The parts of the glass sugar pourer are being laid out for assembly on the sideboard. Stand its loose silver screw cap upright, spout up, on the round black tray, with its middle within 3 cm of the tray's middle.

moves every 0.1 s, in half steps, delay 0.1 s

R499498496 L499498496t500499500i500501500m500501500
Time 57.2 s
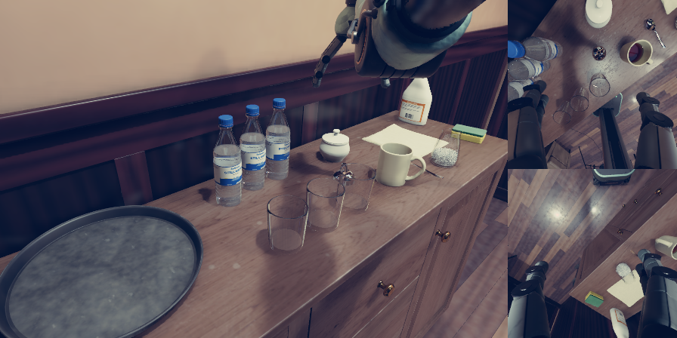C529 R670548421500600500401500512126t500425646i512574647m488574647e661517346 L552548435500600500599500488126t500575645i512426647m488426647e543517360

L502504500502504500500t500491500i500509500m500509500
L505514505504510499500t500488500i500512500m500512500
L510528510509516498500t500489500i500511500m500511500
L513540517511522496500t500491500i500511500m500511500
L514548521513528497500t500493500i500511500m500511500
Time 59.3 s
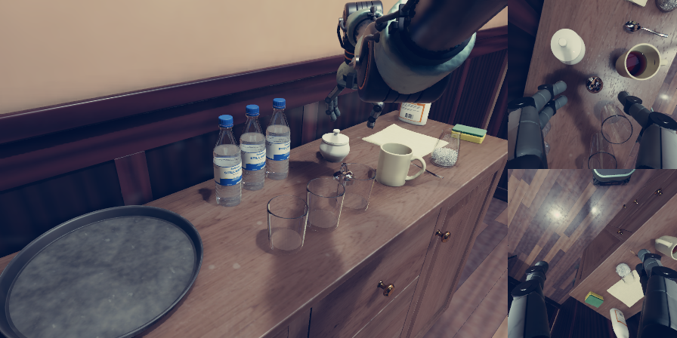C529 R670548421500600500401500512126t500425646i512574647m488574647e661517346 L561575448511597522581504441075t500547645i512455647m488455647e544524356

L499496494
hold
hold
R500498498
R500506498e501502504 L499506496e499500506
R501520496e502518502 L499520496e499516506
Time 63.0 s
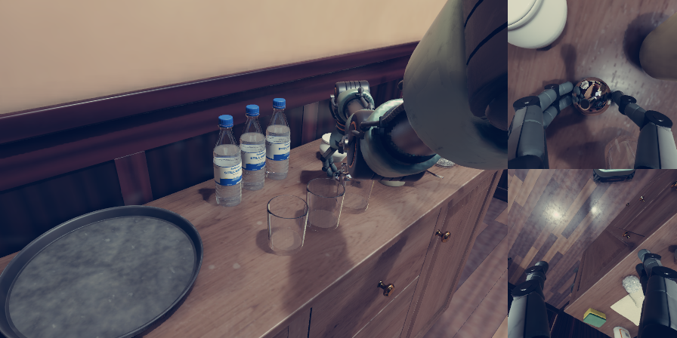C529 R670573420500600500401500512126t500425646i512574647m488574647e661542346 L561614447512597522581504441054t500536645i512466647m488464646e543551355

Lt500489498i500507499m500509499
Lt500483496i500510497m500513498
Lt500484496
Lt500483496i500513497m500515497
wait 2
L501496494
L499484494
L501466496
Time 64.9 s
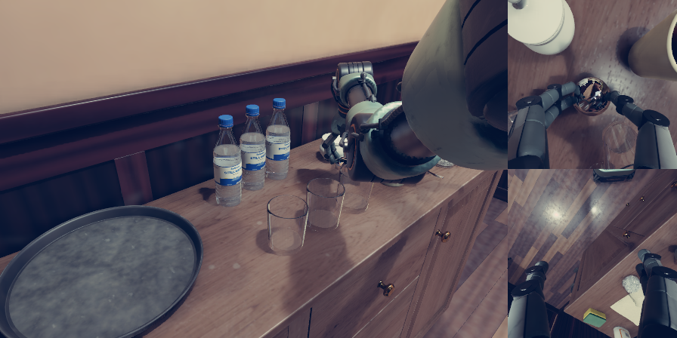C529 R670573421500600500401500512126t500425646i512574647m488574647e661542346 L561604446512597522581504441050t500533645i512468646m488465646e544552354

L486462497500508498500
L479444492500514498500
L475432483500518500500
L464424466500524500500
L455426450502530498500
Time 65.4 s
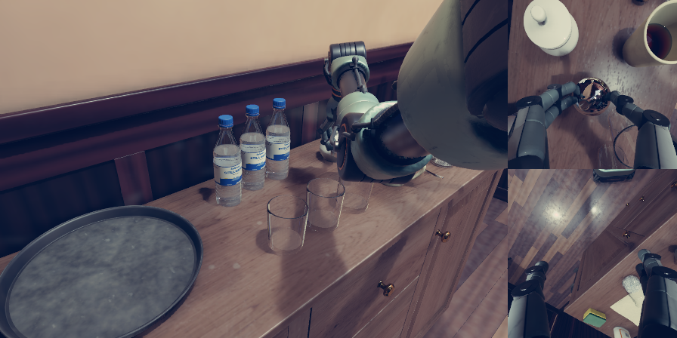C529 R670573421500600500401500512126t500425646i512574647m488574647e661542346 L556591444515597521574503432050t500533645i512468646m488465646e540552354

L440440435505536497500
L427464426505538497500
L417486424505538497500
L413498425505538497500
L413504425502540498500
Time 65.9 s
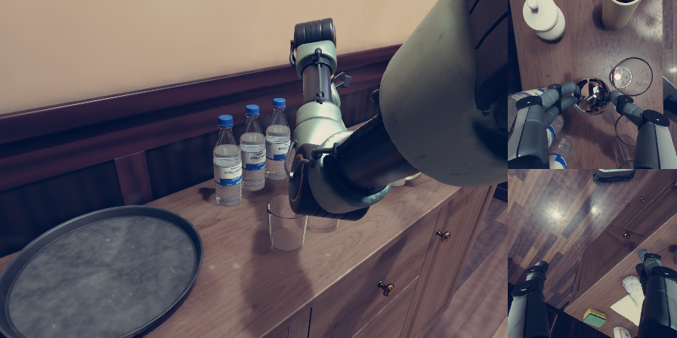C529 R670573421500600500401500512126t500425646i512574647m488574647e661542346 L539581427523595519548506413050t500533645i512468646m488465646e523560346

L417504426502540500500
L419500424502538502500
L421498425499538504500
L424496423497538505500
L429496426495538505500
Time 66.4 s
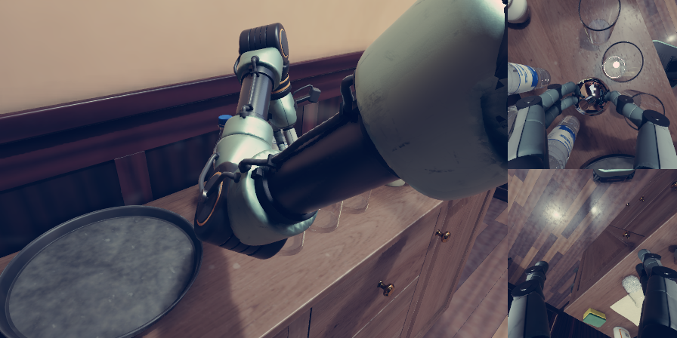C529 R670573421500600500401500512126t500425646i512574647m488574647e661542346 L517582408527596512515508402050t500533645i512468646m488465646e495561331

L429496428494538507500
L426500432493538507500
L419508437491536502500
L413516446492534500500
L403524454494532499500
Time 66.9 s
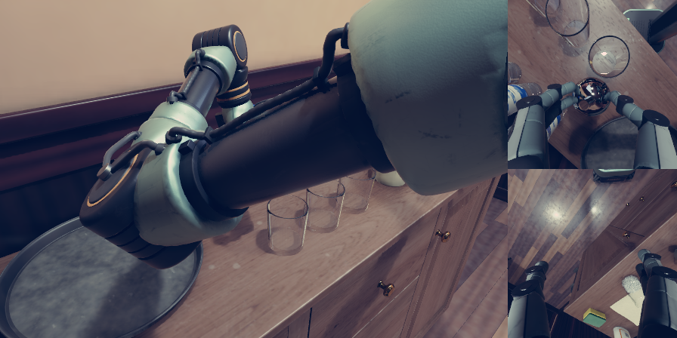C529 R670573421500600500401500512126t500425646i512574647m488574647e661542346 L497583391525597498481503402050t500533645i512468646m488465646e473549317

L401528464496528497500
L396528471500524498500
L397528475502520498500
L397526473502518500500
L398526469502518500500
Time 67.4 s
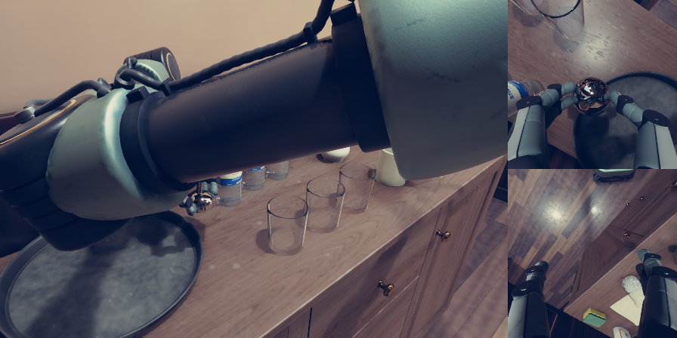C529 R670573421500600500401500512126t500425646i512574647m488574647e661542346 L471591383526596491460502408050t500533645i512468646m488465646e463535308

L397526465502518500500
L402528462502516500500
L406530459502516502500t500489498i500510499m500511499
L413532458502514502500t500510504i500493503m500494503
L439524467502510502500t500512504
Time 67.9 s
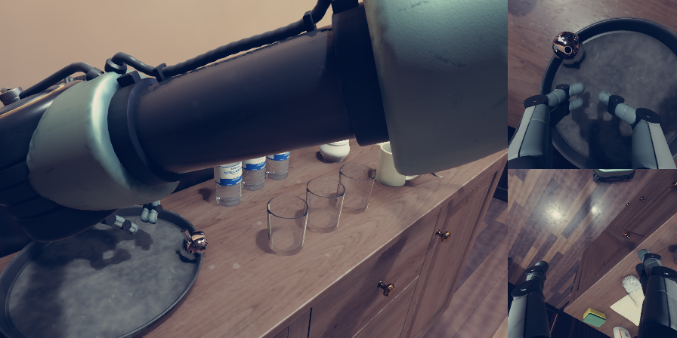C529 R670573421500600500401500512126t500425646i512574647m488574647e661542346 L444599374524596489447504415018t500516641i512482644m488481644e461531307

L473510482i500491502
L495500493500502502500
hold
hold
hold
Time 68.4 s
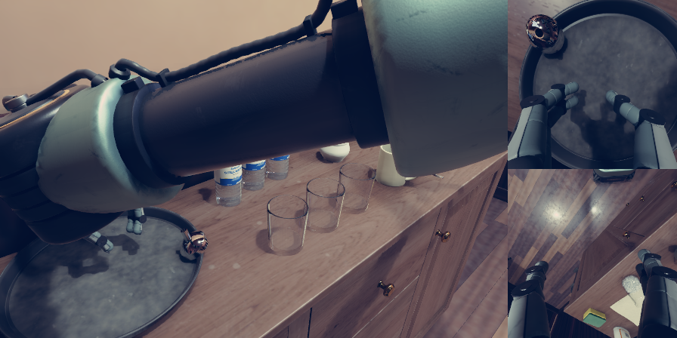C529 R670573421500600500401500512126t500425646i512574647m488574647e661542346 L438602371523597488444504417039t500529645i512472647m488472647e462533308

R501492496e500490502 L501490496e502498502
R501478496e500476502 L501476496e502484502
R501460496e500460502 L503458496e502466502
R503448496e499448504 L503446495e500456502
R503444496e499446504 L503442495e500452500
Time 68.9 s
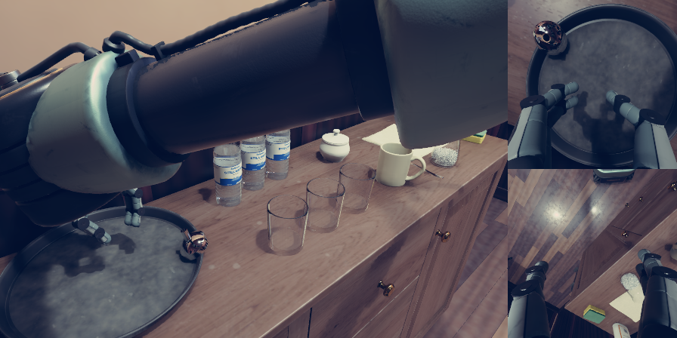C529 R670569421500600500401500512126t500425646i512574647m488574647e661538346 L438597371523597488444504417039t500529645i512472647m488472647e462528308

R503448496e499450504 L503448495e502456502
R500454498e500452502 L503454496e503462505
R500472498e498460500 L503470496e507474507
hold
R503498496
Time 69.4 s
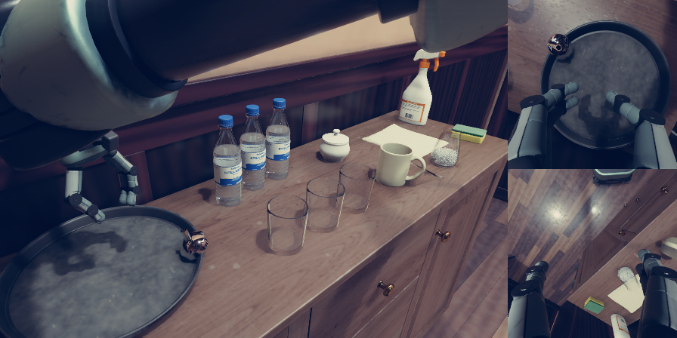C529 R670557421500600500401500512126t500425646i512574647m488574647e661526346 L438585371523597488444504417039t500529645i512472647m488472647e462517308

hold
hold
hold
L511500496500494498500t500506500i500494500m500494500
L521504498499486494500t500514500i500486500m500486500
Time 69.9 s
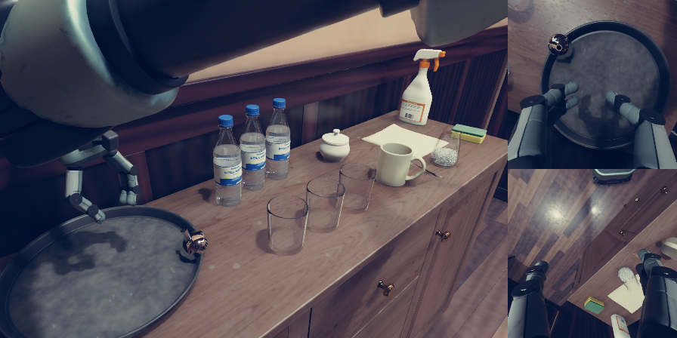C529 R670557421500600500401500512126t500425646i512574647m488574647e661526346 L438586371524597488444504417040t500529645i512472647m488472647e462516308

L531510498500480492500t500518500i500482500m500483500
L539514500500474490500i500486500
L545516499498468487500t500507500
L547516499498466487500
L549518500498466487500
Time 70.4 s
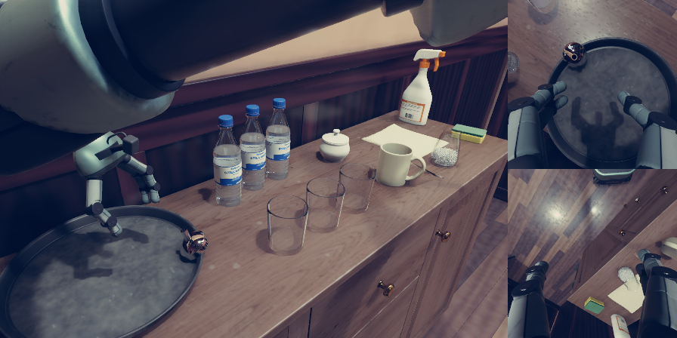C529 R670557421500600500401500512126t500425646i512574647m488574647e661526346 L447590372534594494465507407075t500547646i512455647m488455647e461517305

L547516499500466488500
L547520499501466486500
L543522499499466485500
L539524500498470487500
L533522500500474490500
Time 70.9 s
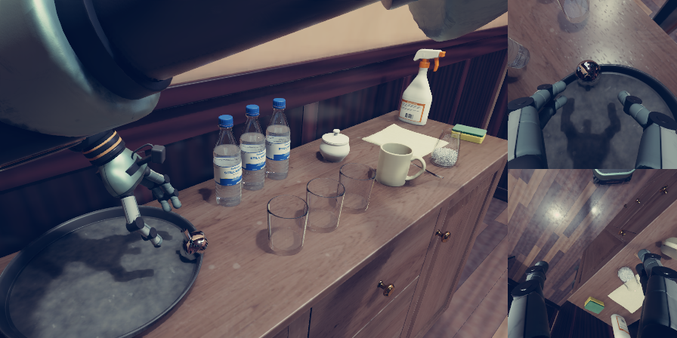C529 R670557421500600500401500512126t500425646i512574647m488574647e661526346 L459596373545589505495508400075t500547646i512454647m488455647e460516300

L525520499502480492500
L515514497501484494500
L509506498
hold
L503496496500500500500
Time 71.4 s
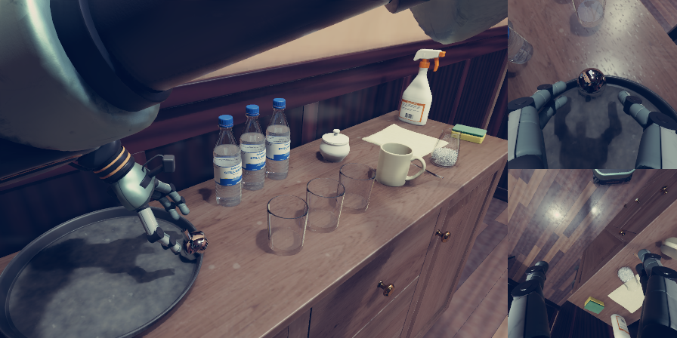C529 R670557421500600500401500512126t500425646i512574647m488574647e661525346 L463600373548587511510508401075t500547646i512454647m488455647e460517298

L501496496
L503498496t500497500i500503500m500503500
L509508498t500495500
L516518501t500497500i500503500
L522530502t500494500i500505500m500504500
L524536503500498500500t500501500i500501500m500501500
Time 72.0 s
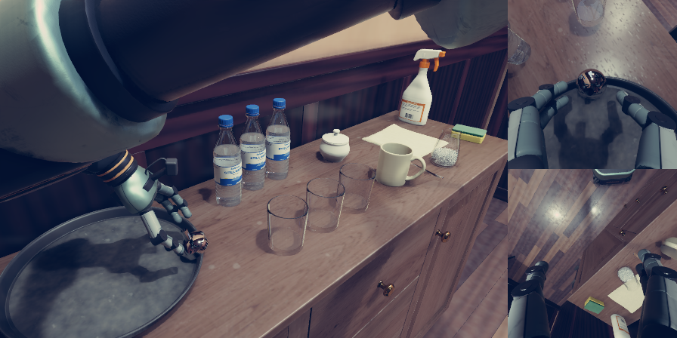C529 R670557421500600500401500512126t500425646i512574647m488574647e661525346 L464602374549587511510507401069t500543646i512456647m488457647e461520298

L522532500t500501500
L516524499m500499500
L510514500
L507506497
hold
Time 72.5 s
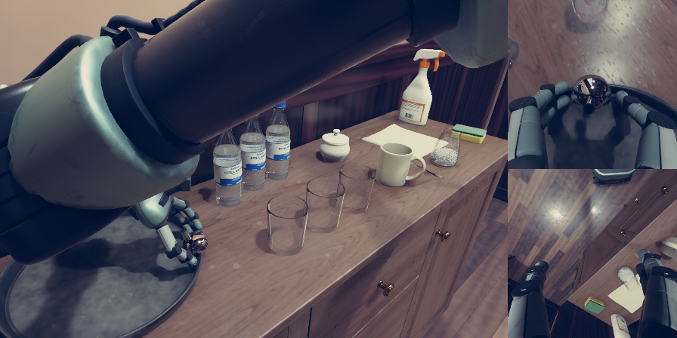C529 R670557421500600500401500512126t500425646i512574647m488574647e661526346 L469610375549587511510507401068t500543646i512458647m488458647e466529298

Lt500496500i500504500m500504500
Lt500488500i500512500m500512500
hold
Lt500492500i500507500m500507500
Lt500494499i500504499m500504499
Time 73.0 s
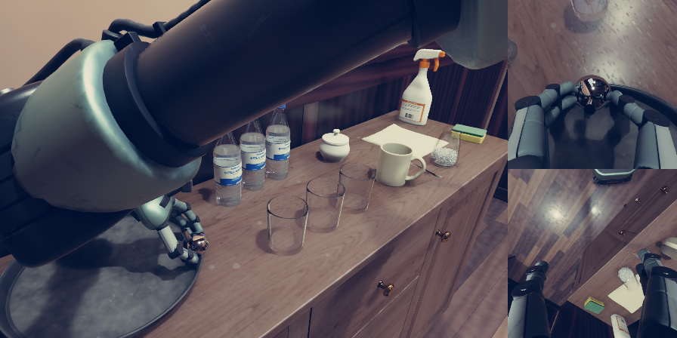C529 R670557421500600500401500512126t500425646i512574647m488574647e661526346 L469610375549587511510507401052t500535646i512466647m488466647e466529298

Lt500488497i500509498m500508498
Lt500483495i500512497m500512497
Lt500484496
Lt500483496i500514497m500514497
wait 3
L502496498
hold
hold
L503496496
hold
hold
L500490498
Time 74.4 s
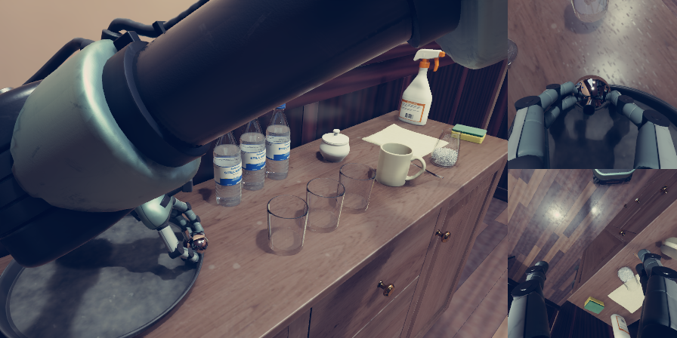C529 R670557421500600500401500512126t500425646i512574647m488574647e661526346 L469610375549587512510507401050t500533645i512466646m488467646e466529298

L498484498
L499476496
L497470495
L495468495
L497474495
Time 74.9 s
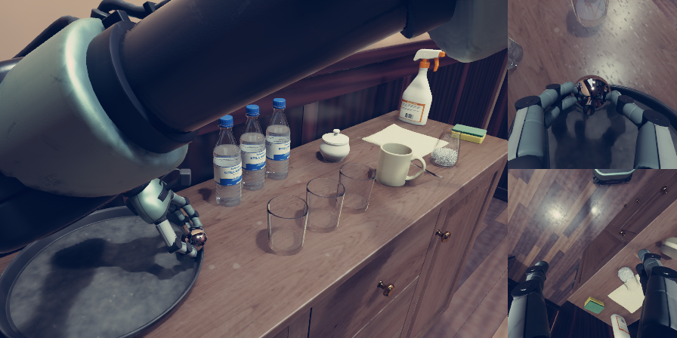C529 R670557421500600500401500512126t500425646i512574647m488574647e661526346 L468606375548587512510507401050t500533645i512466646m488467646e463525298

L499484496
hold
hold
L489496494499500504500
L471496490498500512500
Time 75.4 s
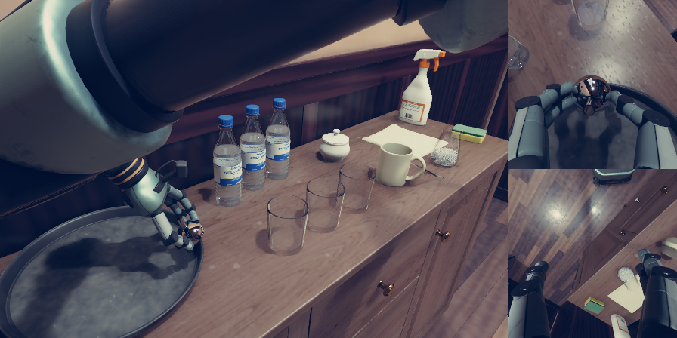C529 R670557421500600500401500512126t500425646i512574647m488574647e661525346 L467603374548587512510507401050t500533645i512466646m488467646e462521297

L452496486496500520500
L442498484495500525500
L430498482494500531500
L424496481493500533500
L422496480493500533500
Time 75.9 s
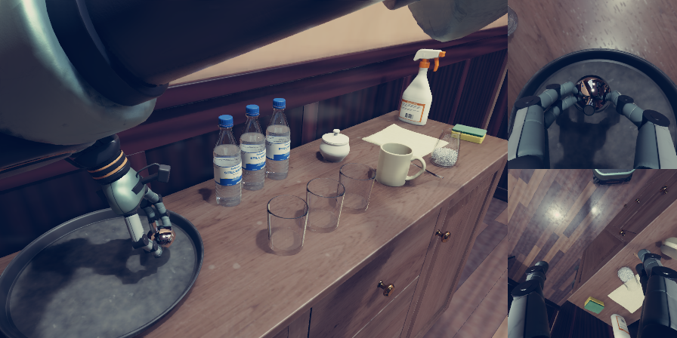C529 R670557421500600500401500512126t500425646i512574647m488574647e661525346 L452604371529595507509505401050t500533645i512466646m488467646e460516298

L422498480493500533500
L428506481493500533500
L440512486494500529500
L458522487496500520500
L477526491498500510500
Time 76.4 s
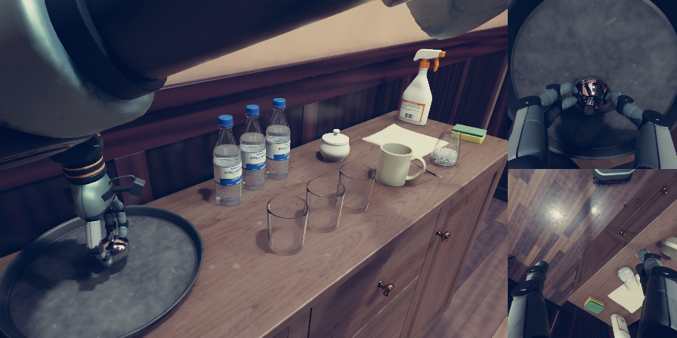C529 R670557421500600500401500512126t500425646i512574647m488574647e661525346 L433606367503600501508501400050t500533645i512466646m488467646e459515298

L495524495
L501520496500500502500
L503514496
L503510496
L503508496
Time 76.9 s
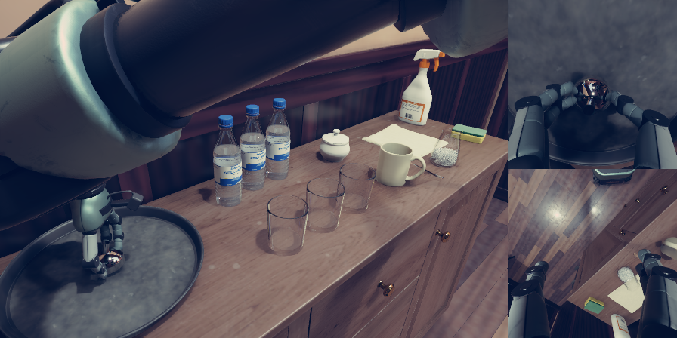C529 R670557421500600500401500512126t500425646i512574647m488574647e661526346 L431612367500600501508501400050t500533645i512466646m488467646e463523299

L502506498
L502502498
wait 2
Lt500492499i500507499m500507499
L503498496t500499500i500500501m500500501
L503496496t500501500i500498500m500498500
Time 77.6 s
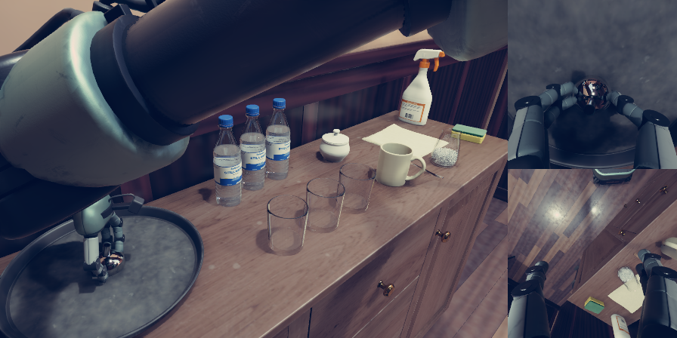C529 R670557421500600500401500512126t500425646i512574647m488574647e661525346 L431613367500600501508501400050t500534645i512466646m488467646e464525300

Lt500503500i500497500m500497500
L501496496t500503500i500496500m500496500
L501492496t500508500i500492500m500492500
L502488498500506498500t500511500i500489500m500488500
L502484498501512496500t500509500i500492500m500491500
